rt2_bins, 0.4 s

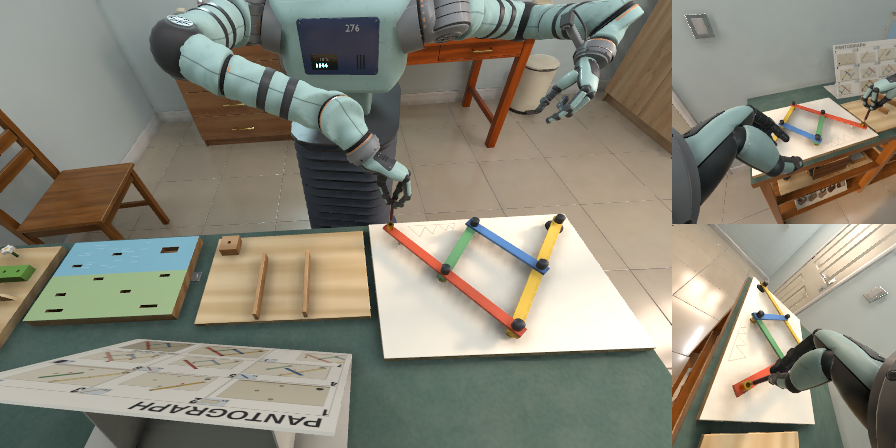R 432 155 932, 11 8 -99, 26 96 10, 0, tips 13 30 105, 19 39 104, 6 46 106. L 248 450 1030, 16 -62 -77, -97 -25 0, 16, tips 13 -20 105, 13 -60 106, 5 -37 62. Base. Camera 887 139 1380, -64 -15 -75, -16 99 -7

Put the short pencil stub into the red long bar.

0 127 129 121 128 128 128 255 128 128 128 128 128 128 128 128 128 128 128 128 128 128 128 205 128 128 128 128 128 128 128 128 128 128 128 128
